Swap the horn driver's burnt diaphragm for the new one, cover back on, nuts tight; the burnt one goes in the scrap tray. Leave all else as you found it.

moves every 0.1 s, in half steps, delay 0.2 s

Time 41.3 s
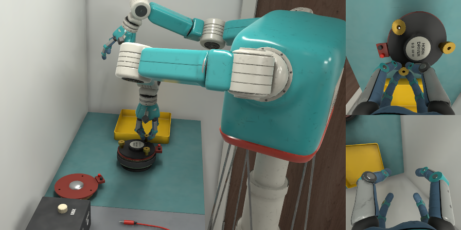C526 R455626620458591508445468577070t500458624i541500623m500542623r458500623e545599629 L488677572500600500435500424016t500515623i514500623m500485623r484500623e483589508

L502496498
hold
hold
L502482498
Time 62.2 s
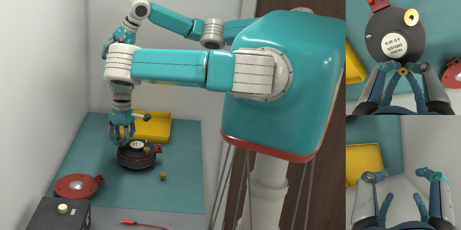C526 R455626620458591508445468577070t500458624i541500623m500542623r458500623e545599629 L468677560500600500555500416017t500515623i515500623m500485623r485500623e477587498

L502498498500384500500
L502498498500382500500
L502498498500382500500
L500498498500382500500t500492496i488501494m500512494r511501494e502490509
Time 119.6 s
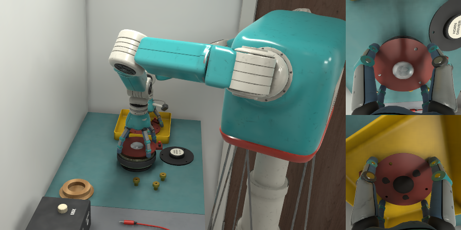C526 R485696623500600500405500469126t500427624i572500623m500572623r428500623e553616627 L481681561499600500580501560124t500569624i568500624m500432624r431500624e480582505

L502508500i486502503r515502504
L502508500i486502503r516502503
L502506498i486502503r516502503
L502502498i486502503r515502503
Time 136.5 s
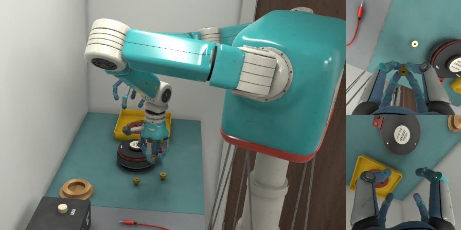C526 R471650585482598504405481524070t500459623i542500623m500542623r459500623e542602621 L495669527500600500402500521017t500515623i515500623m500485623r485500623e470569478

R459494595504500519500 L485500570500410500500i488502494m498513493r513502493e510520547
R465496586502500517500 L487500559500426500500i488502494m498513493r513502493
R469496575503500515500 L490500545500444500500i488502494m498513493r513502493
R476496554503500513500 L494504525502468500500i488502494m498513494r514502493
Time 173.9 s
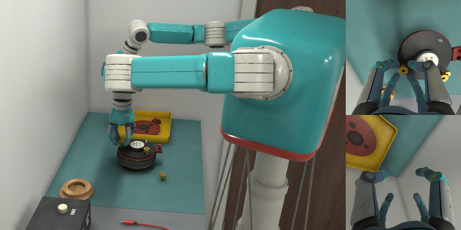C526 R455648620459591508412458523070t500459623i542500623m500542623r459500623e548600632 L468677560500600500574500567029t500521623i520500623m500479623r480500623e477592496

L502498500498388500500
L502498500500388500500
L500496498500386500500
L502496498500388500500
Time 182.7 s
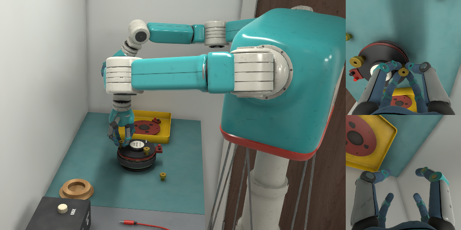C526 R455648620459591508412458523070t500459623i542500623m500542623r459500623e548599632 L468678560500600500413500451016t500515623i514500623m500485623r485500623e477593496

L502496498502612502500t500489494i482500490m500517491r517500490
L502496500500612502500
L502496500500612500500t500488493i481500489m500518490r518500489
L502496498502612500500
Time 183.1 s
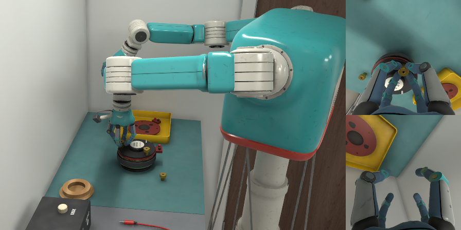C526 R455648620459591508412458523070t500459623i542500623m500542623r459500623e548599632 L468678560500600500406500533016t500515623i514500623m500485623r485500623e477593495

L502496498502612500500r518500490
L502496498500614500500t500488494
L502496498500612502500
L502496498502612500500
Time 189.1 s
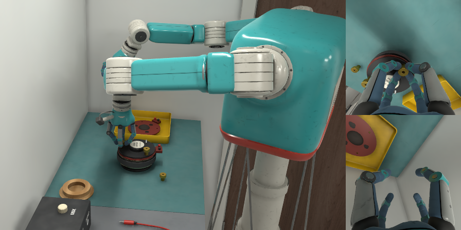C526 R455648620459591508412458523070t500459623i542500623m500542623r459500623e548600632 L468678560500600500401500512016t500515623i515500623m500485623r485500623e477594495

L502496498502614500500t500484491
L502496498502612500500
L502496498502612500500
L502494498500612502500
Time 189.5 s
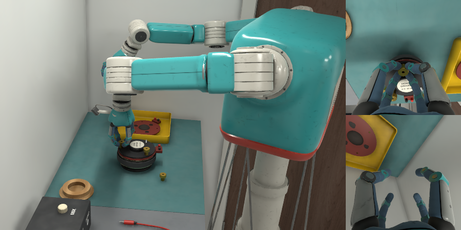C526 R455648620459591508412458523070t500459623i542500623m500542623r459500623e548600632 L468678560500600500444500583016t500514623i515500623m500485623r485500623e477593496

L502494498500612502500
L502496498502612500500
L502496498502612500500
L502494498500612500500
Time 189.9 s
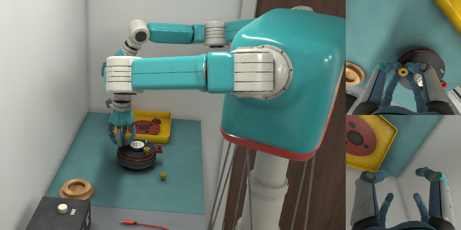C526 R455648621459591508412458523070t500459623i542500623m500542623r459500623e548600632 L468678560500600499525501597016t500514623i515500623m500485623r486500623e477593496

L502494498500612500500
L502496498502612500500
L502496498502614500500
L502494498500614500500
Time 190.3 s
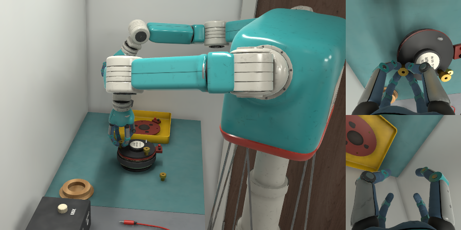C526 R455648621459591508412458523070t500459623i542500623m500542623r459500623e548600632 L468678560500600500589500545016t500514623i515500623m500485623r485500623e477593496

L502494498500614502500
L502496498502612500500
L502496498502612500500
L502496498500612500500
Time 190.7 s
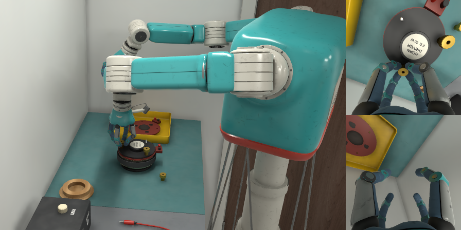C526 R455648621459591508412458523070t500459623i542500623m500542623r459500623e548600632 L468678560500600500592500461016t500514623i515500623m500485623r486500623e477593496

L502496500500604502500
L502496500500566502500
L502496498500524500500
hold
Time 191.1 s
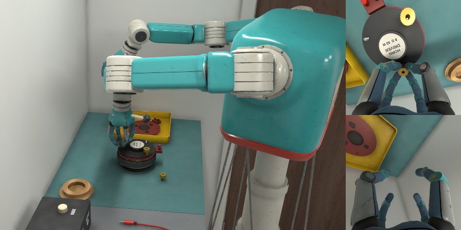C526 R455648620459591508412458523070t500459623i542500623m500542623r459500623e548600632 L468678560500600500540500408016t500514623i514500623m500485623r486500623e477593496

L502496498500502500500
Lt500488493i482500490m501518490r518500490
Lt500496498i493500497m500507497r506500497
Lt500501500i501500500m500499500r499500500
L502496498500500500500t500502500i502500500m500498500r498500500
L502494498t500503500i503500500m500497500r497500500
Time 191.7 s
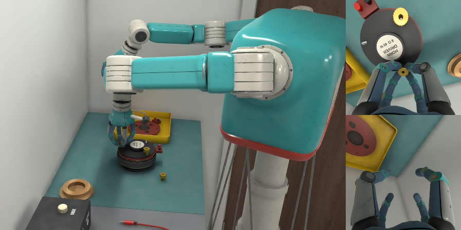C526 R455648620459591508412458523070t500459623i542500623m500542623r459500623e548600632 L468678560500600500535500406017t500515623i515500623m500484623r485500623e477593496

L500480500t500504500i504500500m500497500r496500500
L505462497500498500500t500507500i507500500m500493500r493500500
L524456485500472500500i506500500m500495500
L547458471500444500500t500503500i504500500r497500500
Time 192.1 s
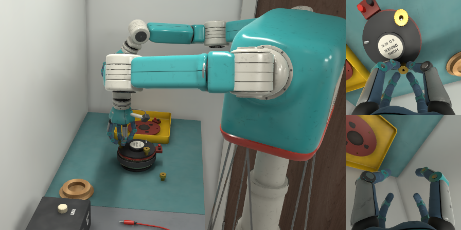C526 R455648620459591508412458523070t500459623i542500623m500542623r459500623e548600632 L468675560500600500536500407024t500519623i519500623m500481623r481500623e477592496

L566474459500424500500t500503500i503500500m500497500r497500500e483464467
L578488454500412500500m500498500e486476468
L583502451498408500500
L583512451498408498500e495530466
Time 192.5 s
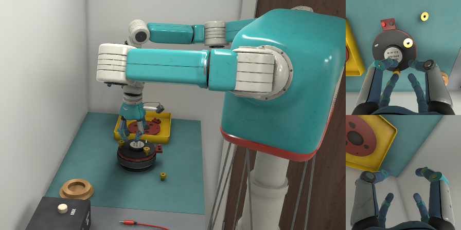C526 R455648620459591508412458523070t500459623i542500623m500542623r459500623e548600632 L479669553500600500573500432034t500524623i524500623m500476623r476500623e473584490

L580522452500406498500e501564459
L575536457500404500500e507574467
L561548464500410500500e511566478
L540550478500428500500
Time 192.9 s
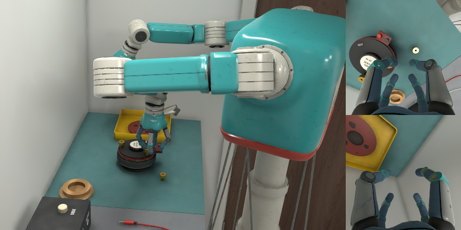C526 R455647620459591508412458523070t500459623i542500623m500542623r459500623e548600632 L496673543500600500600500495036t500525623i525500623m500475623r475500623e472590482

L521544490500446500500
L507530495500466498500
L502514498500482498500
hold
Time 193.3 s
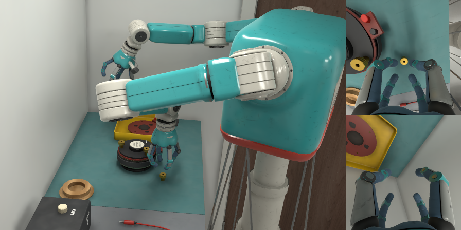C526 R455648620459591508412458523070t500459623i542500623m500542623r459500623e548600632 L504683538500600500591500540037t500525623i525500623m500475623r475500623e474602479

hold
hold
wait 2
L502508500i498500499m500502499r502500499
L502516500t500496499i493500498m500507498r507500498
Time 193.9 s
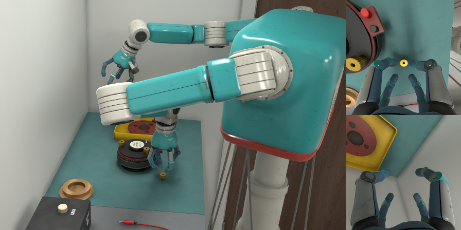C526 R455648620459591508412458523070t500459623i542500623m500542623r459500623e548600632 L504685538500600500588500548037t500525623i525500623m500475623r475500623e475604478

L504522501t500497500i497500500m500503500r503500500
L504526501t500498499i497500499m500503499r503500499
L502524500t500495499i493500498m500507498r507500498
L502516500t500499500i499500500m500501500r501500500
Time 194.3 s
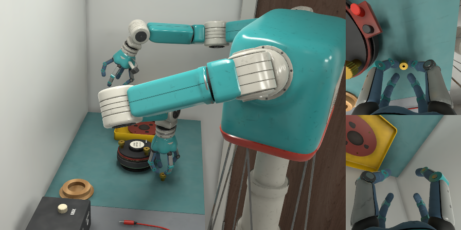C526 R455648620459591508412458523070t500459623i542500623m500542623r459500623e548600632 L504689539501600500588500548030t500522622i521500622m500479623r479500622e476607479

L502510500t500497499i495500498m500505498r505500498
L500504498t500502501i504500502m500496502r496500502
L500500498r496500502
Lt500499501i500500502m500500502r500500502
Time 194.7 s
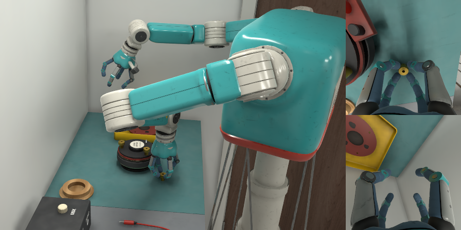C526 R455648620459591508412458523070t500459623i542500623m500542623r459500623e548600632 L504693539501600500588500548024t500520622i517500621m500483621r482500621e477609479

L502498500t500497501i497500501m500504501r503500501
Lt500496500i495500500m500505500r505500500
Lt500496500i495500500m500506500r505500500
Lt500495500i495500500m500506500r506500500
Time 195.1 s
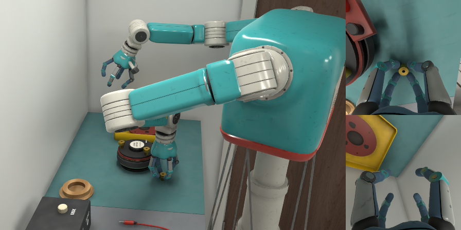C526 R455648620459591508412458523070t500459623i542500623m500542623r459500623e548600632 L504693539500600500588500547024t500519623i518500623m500482624r481500623e477609479

Li497500500m500501500r501500500
Lt500499499i496500498m500505498r504500498
Lt500496497i491500495m500510494r509500495
Lt500493496i487500493m500515492r514500493
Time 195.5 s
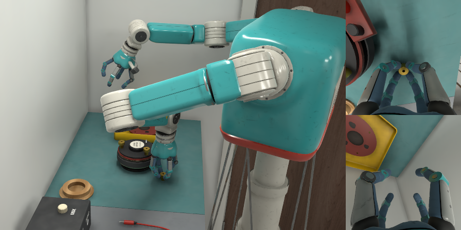C526 R455648620459591508412458523070t500459623i542500623m500542623r459500623e548600632 L504693539500600500588500547019t500516624i516500624m500484625r483500624e477609479

Li488500494m500513493
Lm500512494r512500494
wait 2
L502482498500490502500
L502468498500476500500
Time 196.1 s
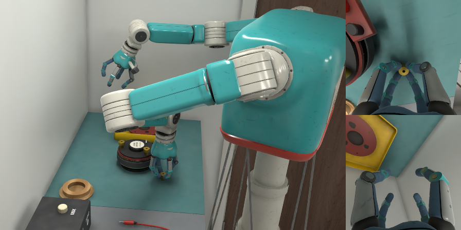C526 R455648620459591508412458523070t500459623i542500623m500542623r459500623e548600632 L504693539500600500588500547017t500516623i514500623m500486623r484500623e477609479

L500464500500456500500
L500464502500436500500
L496460507500418500500
L495456511500406500500
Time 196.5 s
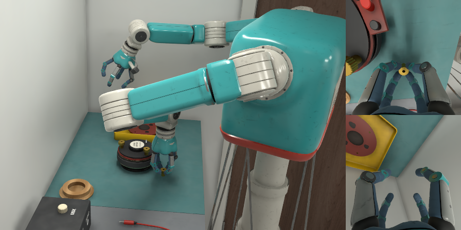C526 R455648620459591508412458523070t500459623i542500623m500542623r459500623e548600632 L504689539500600500581500559017t500516623i514500623m500486623r484500623e477608478

L492458517498400500500
L491462521498400500500
L490466526500400500500
L487468530500398500500
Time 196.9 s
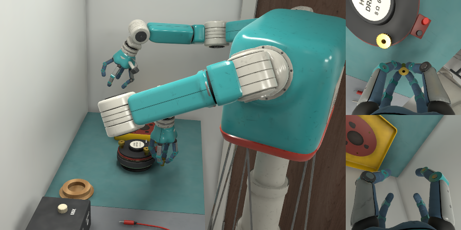C526 R455648620459591508412458523070t500459623i542500623m500542623r459500623e548600632 L502680541500600500520500598017t500516623i514500623m500486623r484500623e477610476

L485472531500398500500
L484476535500398500500
L484478537500398500500
L484480537500398500500
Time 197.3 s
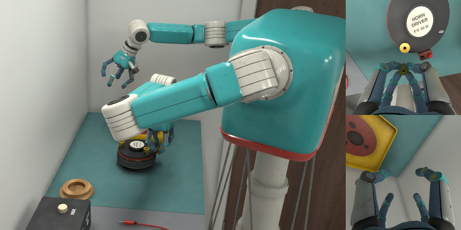C526 R455648620459591508412458523070t500459623i542500623m500542623r459500623e548600632 L499673548500600500446500584017t500516623i514500623m500486623r484500623e480614479

L482484537500398500500
L481488539500398500500
L483490539500398500500
L483492539500400500500
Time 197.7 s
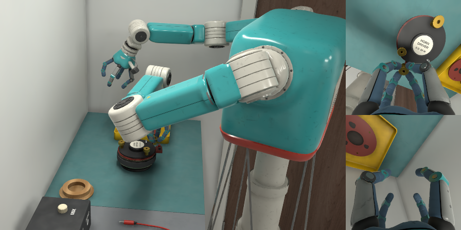C526 R455648620459591508412458523070t500459623i542500623m500542623r459500623e548600632 L495670556500600500402500522017t500516623i514500623m500486623r484500623e483617486

L484494537500402500500
L484498535500410500500
L485500531500426500500
L488502526502446500500
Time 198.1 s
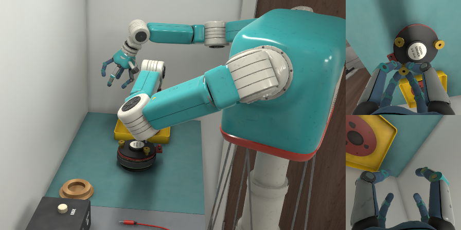C526 R455648620459591508412458523070t500459623i542500623m500542623r459500623e548600632 L491668565500600500415500448017t500516623i514500623m500486623r484500623e488620494

L492504517502472502500
L496506509500492502500
hold
hold
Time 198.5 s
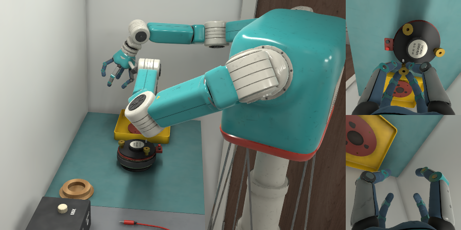C526 R455648620459591508412458523070t500459623i542500623m500542623r459500623e548600632 L488670571500600500443500418017t500516623i514500623m500486623r484500623e492620499

hold
hold
L502498500
hold
hold
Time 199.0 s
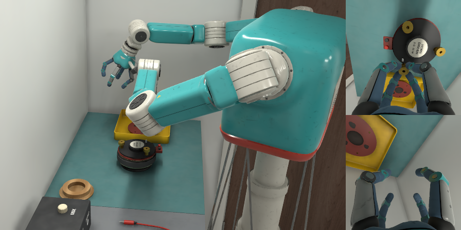C526 R455648620459591508412458523070t500459623i542500623m500542623r459500623e548600632 L488670572499600500444500417017t500516623i514500623m500486623r484500623e492620500

hold
R503496523 L505504497t500492496i489501494m500511495r512501494
R504496546 L507514497
R504498546 L507516497
R505498534 L504514499
